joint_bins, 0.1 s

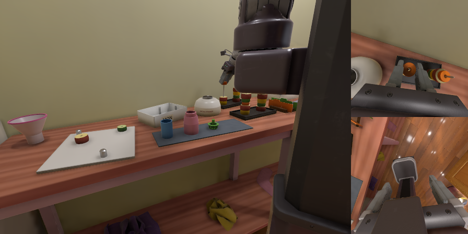R joints -14 -1 27 121 0 32 14, 324 -126 1108, 0 0 -100, 0 -100 0, 94. L joints 14 47 16 83 -73 24 -68, 563 402 1014, 30 48 -83, 86 -52 1, 31. Torso joints 834. Base. Camera -460 147 1141, 82 48 -31, 49 -87 -5

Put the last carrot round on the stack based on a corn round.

128 128 128 128 128 128 128 255 128 132 133 122 120 127 137 56 128 128 128 128
